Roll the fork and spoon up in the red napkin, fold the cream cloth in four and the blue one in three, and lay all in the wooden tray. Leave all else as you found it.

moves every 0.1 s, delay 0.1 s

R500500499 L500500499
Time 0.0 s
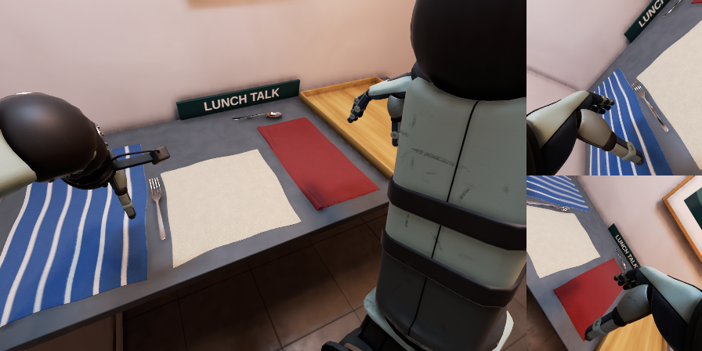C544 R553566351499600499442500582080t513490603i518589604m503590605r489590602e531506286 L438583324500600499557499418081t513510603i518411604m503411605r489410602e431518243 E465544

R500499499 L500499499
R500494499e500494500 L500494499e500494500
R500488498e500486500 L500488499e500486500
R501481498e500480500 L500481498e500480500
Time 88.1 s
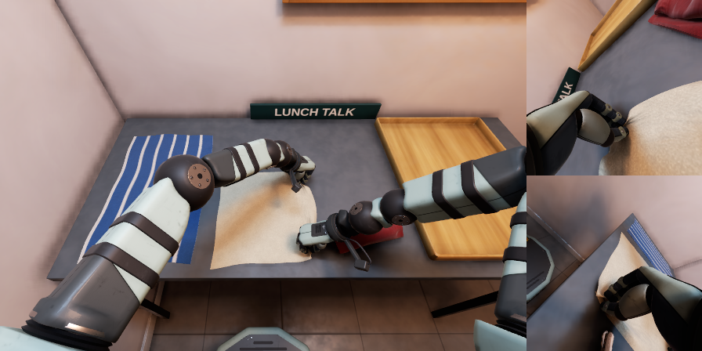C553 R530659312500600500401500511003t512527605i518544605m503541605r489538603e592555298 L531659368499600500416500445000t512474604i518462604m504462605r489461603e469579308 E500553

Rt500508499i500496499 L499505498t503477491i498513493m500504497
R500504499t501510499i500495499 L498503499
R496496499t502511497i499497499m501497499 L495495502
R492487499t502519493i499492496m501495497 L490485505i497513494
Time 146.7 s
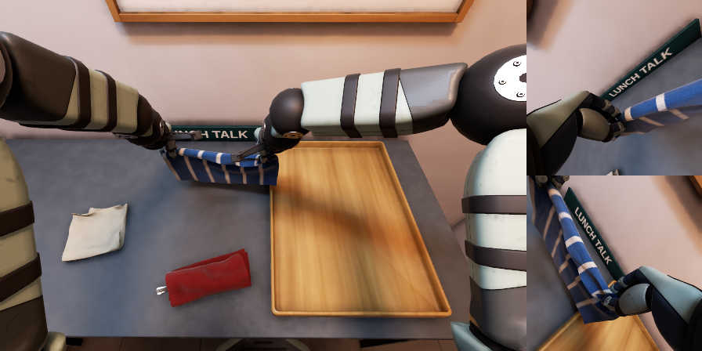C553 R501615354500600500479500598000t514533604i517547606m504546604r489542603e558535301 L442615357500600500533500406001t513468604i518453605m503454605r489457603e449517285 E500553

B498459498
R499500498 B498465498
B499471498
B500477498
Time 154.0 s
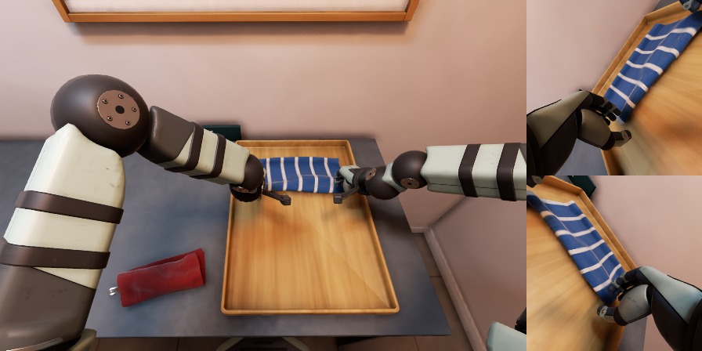C553 R555644349499600502488498599028t513519604i518560605m504560605r490560602e600552291 L497644348500600502490502401029t513481604i518440605m504440605r490440602e456545305 E500553

R464484476496495500500 L486485476496506500500
R455492474496493500500e477488512 L482492474496507499500e472487494
R452495473497492500500e473490515 L481496474497507499500
R451497473497492500500e467490517 L482497473497507499500
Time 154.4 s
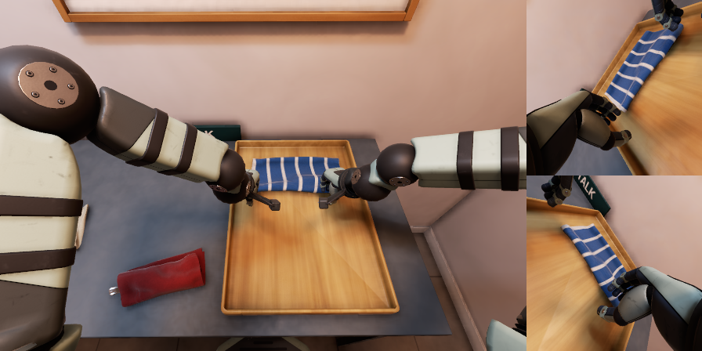C553 R541637339499600496481503598028t513519604i518560605m504560605r490560602e595545292 L492637338500600497482497402029t513481604i518440605m504440605r490440602e448536301 E500553

R452498473497493500500e463490516 L482497473497507500500
R455499474497493501500 L483498475497507500500
R461498477497494501500 L485498479497506500500
R476499486 L491499487498504500500
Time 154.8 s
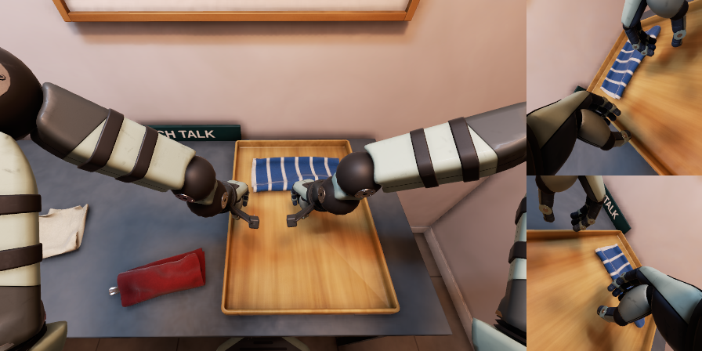C553 R522636328500600492470507595028t513519604i518560605m504560605r490560602e581541298 L485636327500600493472493404029t513481604i518440605m504440605r490440602e438532298 E500553

R491500494
hold
hold
hold
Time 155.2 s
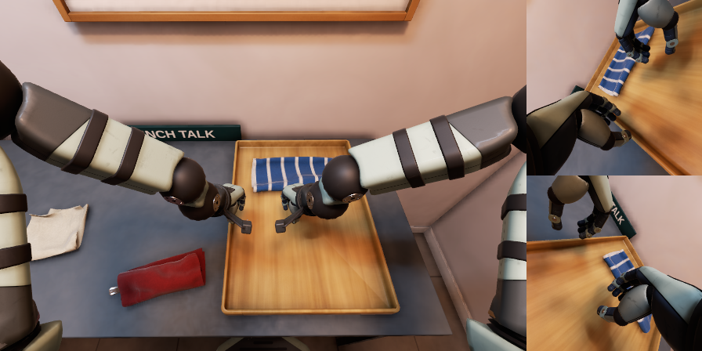C553 R518636326500600491469508595028t513519604i518560605m504560605r490560602e575539299 L483636325500600491469492405029t513481604i518440605m504440605r490440602e434532297 E500553

hold
R499500500 L499501499
L499501499
hold
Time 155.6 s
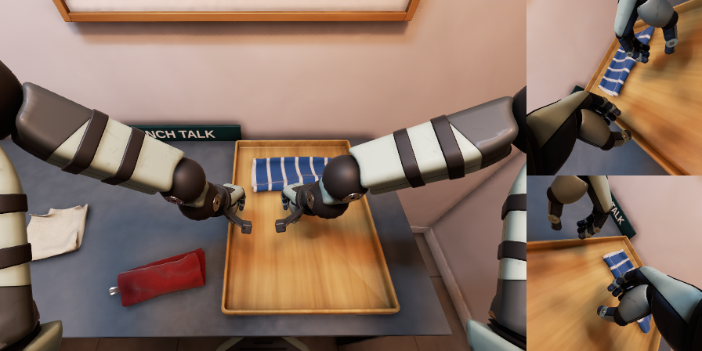C553 R518635326500600491469508595028t513519604i518560605m504560605r490560602e575539299 L483636325500600491469492405029t513481604i518440605m504440605r490440602e434532297 E500553

hold
B500502500
L500500499 B499507500
B497516500
B496525500
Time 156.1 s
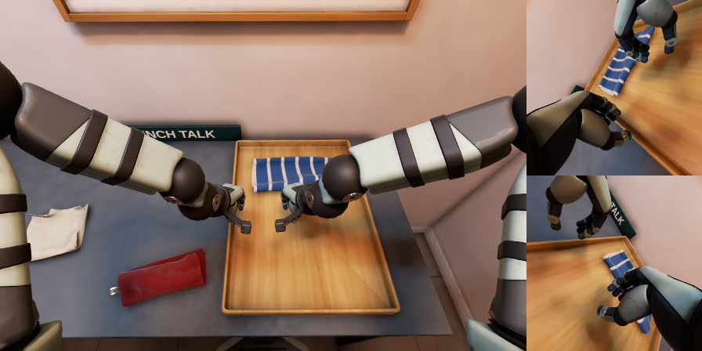C553 R517635326499600491469508595028t513519604i518560605m504560605r490560602e574539299 L483636325500600491470492405029t513481604i518440605m504440605r490440602e433532296 E500553

B495533500
B494540500
B493547500
B492553500
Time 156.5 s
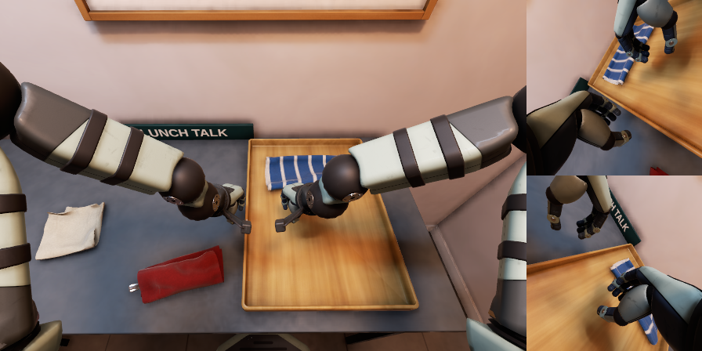C553 R517635326499600491469508595028t513519604i518560605m504560605r490560602e575539299 L483636325500600491469492405029t513481604i518440605m504440605r490440602e434532296 E500553

B491558501
B490562501
B489566500
B489568500
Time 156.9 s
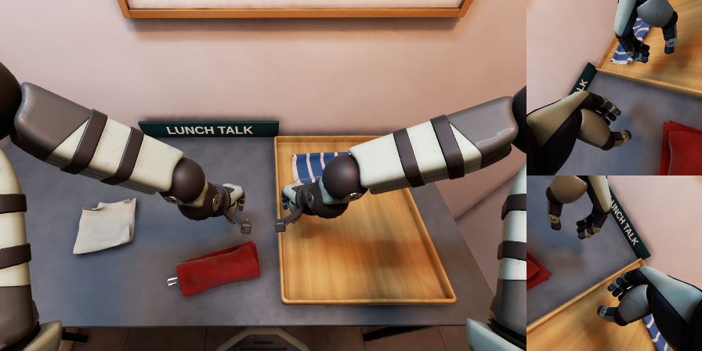C553 R517635326499600491469508595028t513519604i518560605m504560605r490560602e575539299 L483636325500600491470492405029t513481604i518440605m504440605r490440602e434532296 E500553

B489569500
B489569500
B489569500
B490567501
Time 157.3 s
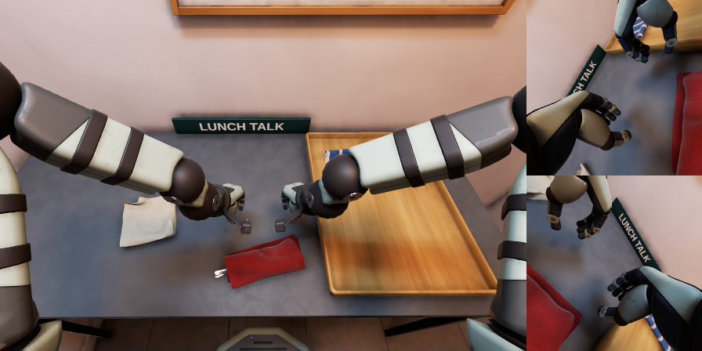C553 R518635326500600491469508595028t513519604i518560605m504560605r490560602e575539299 L483636325500600491469492405029t513481604i518440605m504440605r490440602e434532296 E500553

B490564501
B491560500
B491554500
B492549500
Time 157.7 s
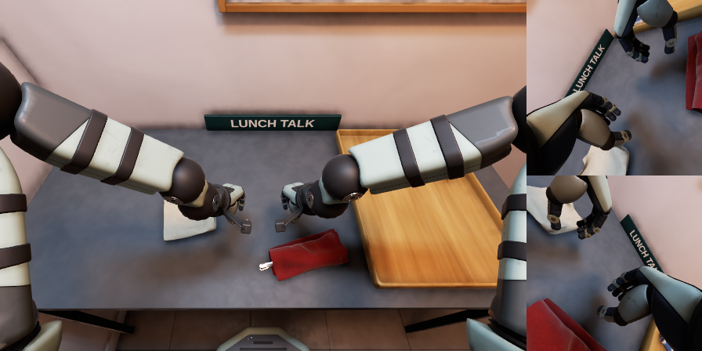C553 R518635326500600491469508595028t513519604i518560605m504560605r490560602e576539299 L483636325500600491469492405029t513481604i518440605m504440605r490440602e434532297 E500553

B493542500
B495536500
B496527500
B497520500
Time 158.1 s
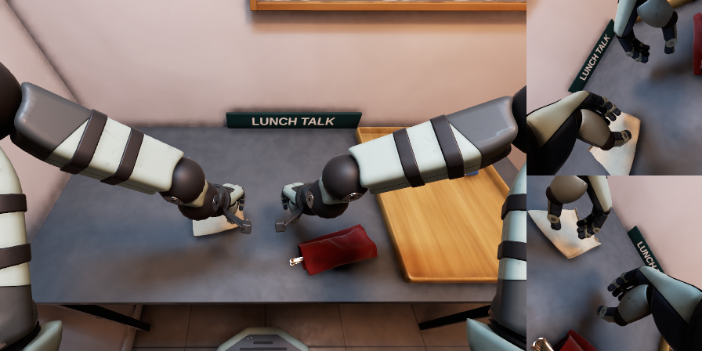C553 R518635326500600491469508595028t513519604i518560605m504560605r490560602e576539300 L483636325500600491469492405029t513481604i518440605m504440605r490440602e435532297 E500553

B498511500
hold
hold
hold
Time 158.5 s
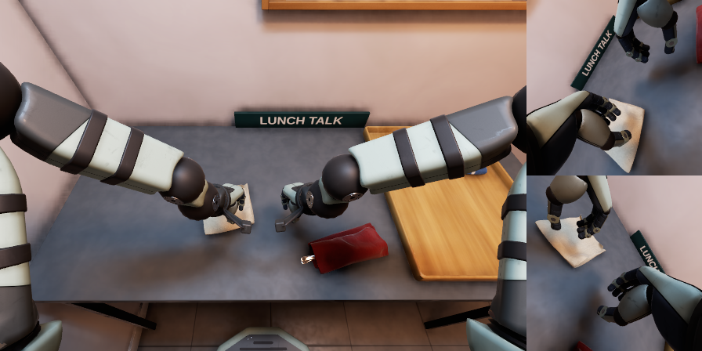C553 R518635326500600491469508595028t513519604i518560605m504560605r490560602e576539300 L483636325500600491469492405029t513481604i518440605m504440605r490440602e434532297 E500553

hold
hold
R484509503500496500500t500498500i500502500m500502500r500502500 L490509500500498500500t500502500i500499500m500499500r500498500
R468518508501491500500t500495500i500505500m500505500r500505500 L480517501501496500500t500505500i500495500m500495500r500494500
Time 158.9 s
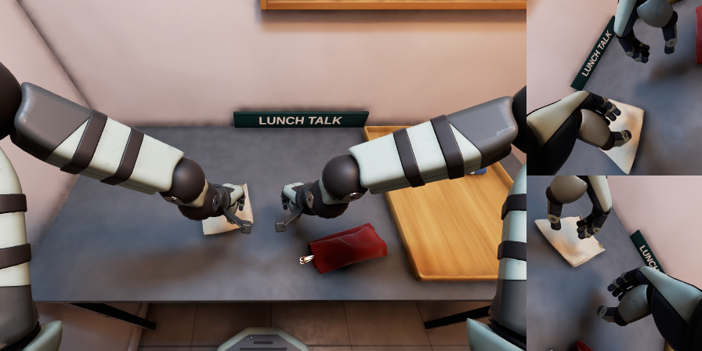C553 R518635326500600491469508595028t513519604i518560605m504560605r490560602e575539299 L483636325500600491469492405029t513481604i518440605m504440605r490440602e434532296 E500553

R457524511501489500500t500491500i500508500m500508500r500509500 L473524503501494499500t500508500i500492500m500492500r500491500
R452525512501488500500t500492500i500508500m500508500r500508500 L470526503501494499500t500508500i500492500m500492500r500492500
R452525511501488501500 L470526503501494500500
R456525510501488501500 L472525502502494500500
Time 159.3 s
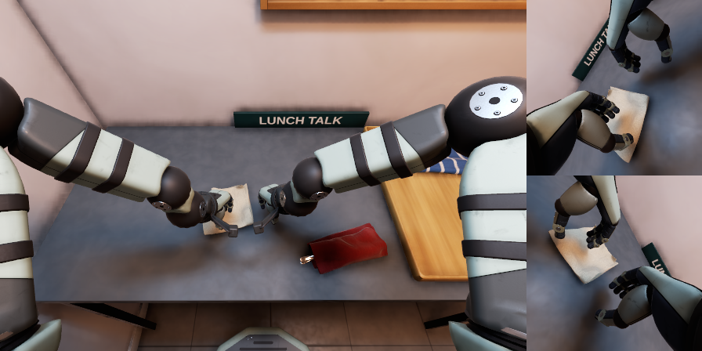C553 R502644330501600492456508589043t513512604i518567605m504567605r489568602e562547306 L474644326501600492476493403043t512488604i518433605m504433605r490432602e428538299 E500553

R469526507503491501500 L481526501503495500500
R482527503505495501500e487527507 L489527500505497501500
R494525500506498502500e495523505 L496525499506499501500
R499522499506499502500e498518503 L500521498506500501500
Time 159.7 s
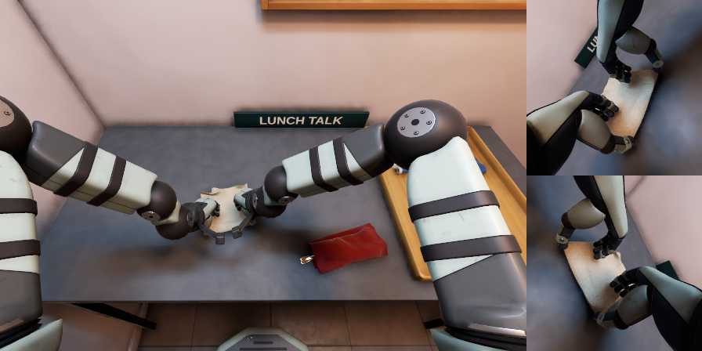C553 R488655334501600496444504583047t512509604i518569605m504570605r489570602e552558310 L465655328502600496483497402047t512491604i518431605m504430605r490430602e423548302 E500553

R501513498504500501500 L501513498
R501506498 L500507497501500501500
hold
hold
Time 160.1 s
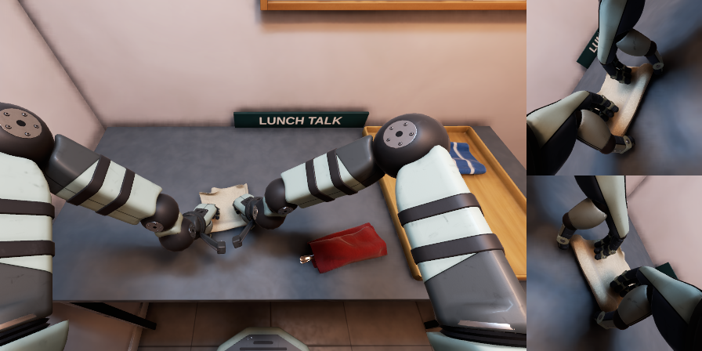C553 R487659335499600502444498583047t512509604i518569605m503570605r489570602e551562311 L465659329501600503483503401047t513490604i518431605m503431605r490430602e423553305 E500553

R501505499t500503500i500498500m500499500r500498500 L500505499t500497500i500502500m500501501r500502500
R501504499t500506500i500495500m500495500r500495500 L500504499t500494500i500505500m500505501r500505500
hold
Ri500495500r500495500 Lt500495500i500505500r500505500
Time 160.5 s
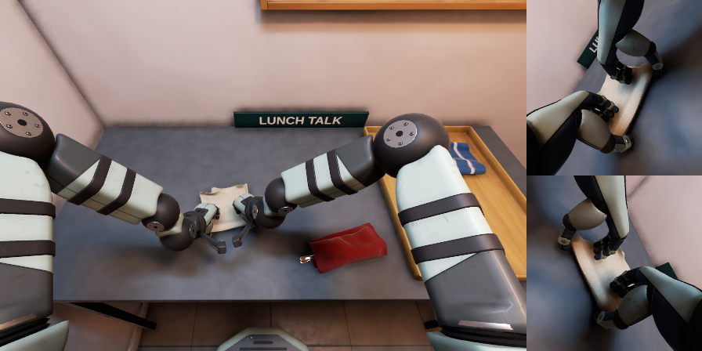C553 R487659335499600502444498583044t512511604i518567605m503567605r489567602e551562311 L465659329501600503483503401042t512487604i517433605m503433605r490433602e423553304 E500553

Rt500505500i500495500m500496500r500495500 Lt500496500i500505500m500505500r500505500
Rr500495500 Li500505500
R502504499t500504500i500495500m500496500r500494500 L499504498t500497500i500505500m500505500r500504500
Rt500504500m500496501r500494500 Lt500497500i500505500r500504500
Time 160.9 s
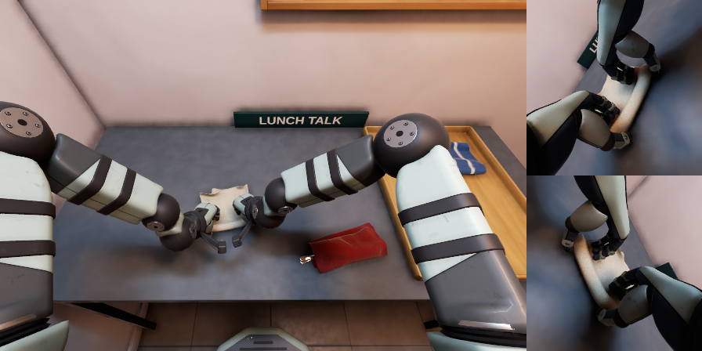C553 R487659335499600502444498583037t512514604i518564605m504563605r490561602e551562311 L465659329501600504483504402034t513483604i518436605m503436605r490439602e423553304 E500553

Rt500504500i500495500m500496501r500494500 Lt500497500i500505500m500504500r500504500
R502504499t500504500i500495500m500496500r500494500 Lt500496500i500506500m500504500r500504500
Rt500504500i500495500m500495500r500494500 L499504498m500504500r500504500
Rt500504500i500495500m500495500r500494500 Lt500496500i500506499m500504500r500504500
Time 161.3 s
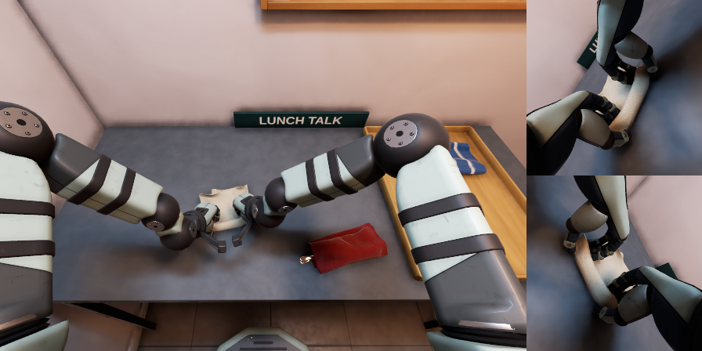C553 R487659335498600502444497583029t513518604i518561605m504560605r490553603e551562311 L465659329501600503483504402028t513480604i518439606m504439605r490443602e423553304 E500553

Rt500505500i500495500m500495500r500494500 L498505498t500496500i500507499m500504500r500504500
R503505499t500505500i500494500m500495500r500494500 L498505498t500496500m500504500r500504500
Rt500505500i499494500m500495500r500494500 L498505498t500496500m500504500r500504500
Rt499505500i499493500m500495500r500494499 Lt500496500i499500500m500504500r500504500
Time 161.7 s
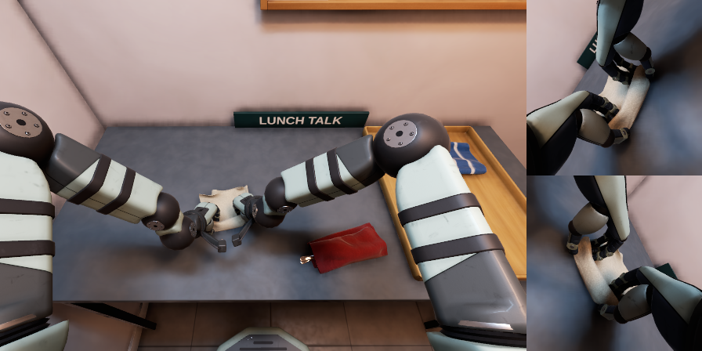C553 R487659336498600502444497583021t513522605i518557606m504556605r489546603e551562311 L465659329501600503483504402021t513477605i518443605m504443605r490448602e423553304 E500553

R504505499t499505500i499497499m500495500r500494499 L498505498t500495500m500504500r500504500
Rt499506500m500495500r500495500 Lt499494500m500502501r500504500
Rt499506500m500495500 L498505499t499494499m500499500r500505500
R503505500t499507500m500495500 Lt499493499r500505500
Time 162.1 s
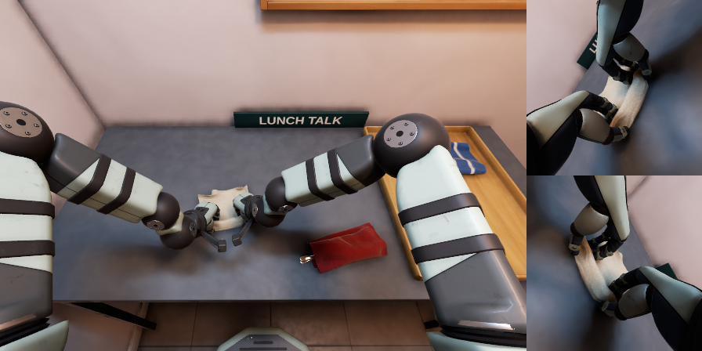C553 R487659336498600502444497583014t513526605i518555605m504551605r489539602e551562311 L465659329501600503483503402019t513474605i518442605m504444605r490453602e423553304 E500553

Rt499508499i500499500m499500500 L498505499t499492499r500505500
Rt499509499 Lr500505500
Rt499510499 Lt499497499r499499500
R503503501t499510499 L498503500t500489496i500507499m500503500r500491499
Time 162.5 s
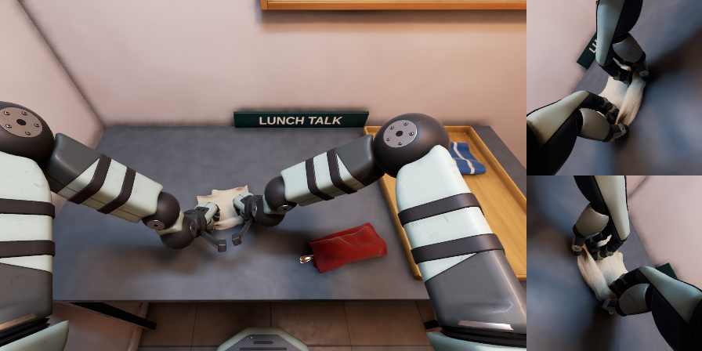C553 R487659336499600502444498583010t514530606i518555605m503551605r489539603e551562311 L465659330501600503483503402016t513470605i518441605m504443605r490458603e423553305 E500553

R502492504t499511498m500499500r500503500 L497492503t501481492i500512497m500505499
R500479508t500515495i500493499m501496499r500507499 L496479507498500500500t502478490i499514496m500507498
R498467510499500499500t501522491i500487496m501492497r500505499 L497467510498500500500t502485493e491471485
R497462511t501525488i499485495m501490496 L497462511e492470483
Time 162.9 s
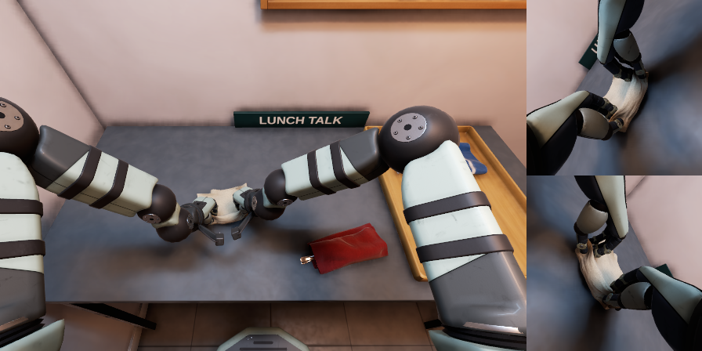C553 R487653337499600501444499583001t514539605i518554606m503550605r489543602e551559309 L464653331501600501483501401000t513459601i518446605m504446604r490449602e422548301 E500553

R496457517t501524489i499485495r500499500 L497458517e491468480
R496455523 L496455523i500510497r500501500
R495452527 L495452527
R494452527 L494452527t502488494
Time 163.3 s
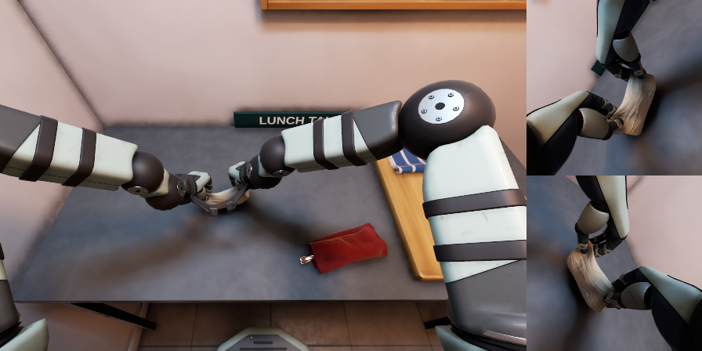C553 R485635346500600500444500583000t514539605i518554606m504550606r489545602e552548307 L462635339500600500483501401000t513459601i517446605m504446604r490449602e419536294 E500553

R494455525 L494455525
R495462521 L495462522
R498478513 L498478513
R500492505 L500492505
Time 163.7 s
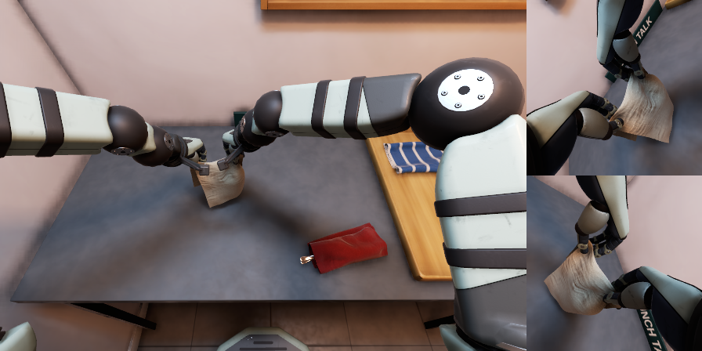C553 R483618356500600500444500583000t514539605i518554606m504550606r489545602e551540303 L460618349501600500483501401000t514459601i518446605m504446604r490450602e417527286 E500553

hold
hold
hold
hold
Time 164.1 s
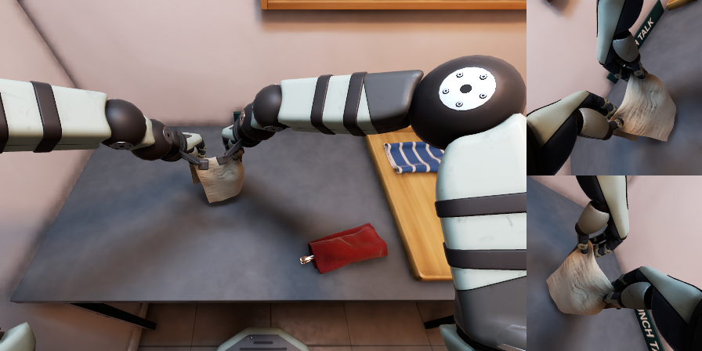C553 R483617356500600500444500583000t514539605i518554606m504550606r489545602e550539303 L460617350500600500483500401000t514459601i518446605m504446604r490450602e418526285 E500553

hold
R501501498 L501501498
hold
R501501499
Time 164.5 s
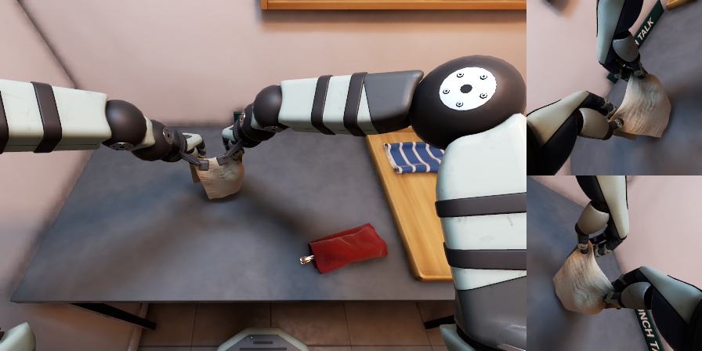C553 R483617356500600500444500583000t514539605i518554606m504550606r489545602e551539303 L460617349500600500483500401000t514459601i518446605m504446604r490450602e418526285 E500553

hold
hold
hold
hold
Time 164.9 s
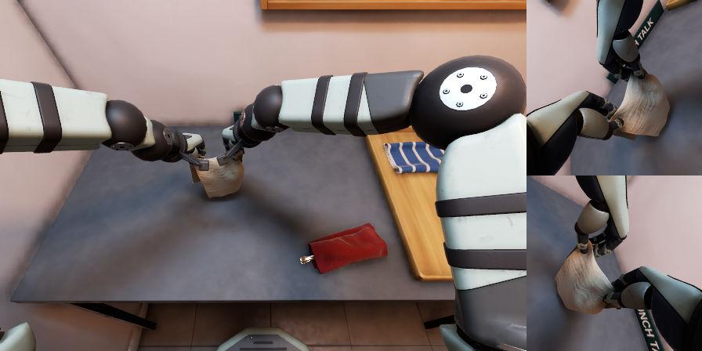C553 R483617356500600500444500583000t514539605i518554606m504550606r489545602e551539303 L460617349500600500483500401000t514459601i518446605m504446604r490450602e418526285 E500553

hold
hold
hold
hold
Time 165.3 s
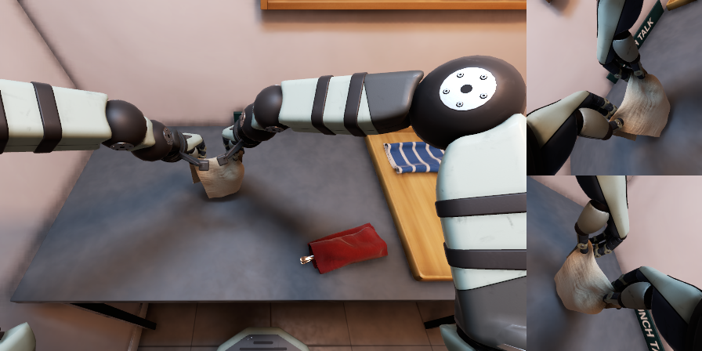C553 R483617356500600500444500583000t514539605i518554606m504550606r489545602e551539303 L460617349500600500483500401000t514459601i518446605m504446604r490450602e418526285 E500553

hold
hold
hold
B499495500
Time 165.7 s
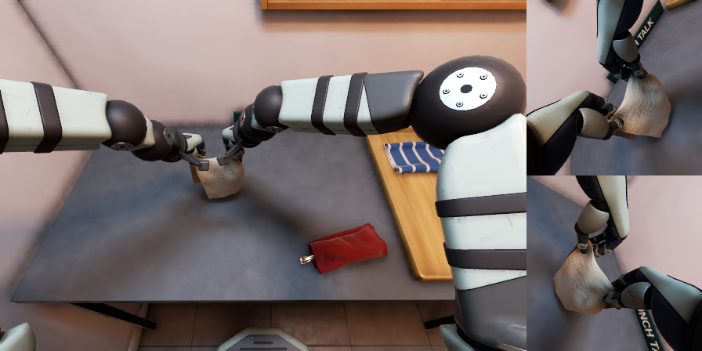C553 R483617356500600500444500583000t514539605i518554606m504550606r489545602e551539303 L460617349500600500483500401000t514459601i518446605m504446604r490450602e418526285 E500553

B498486500
L502500499 B497475500
B496465500
B495456500
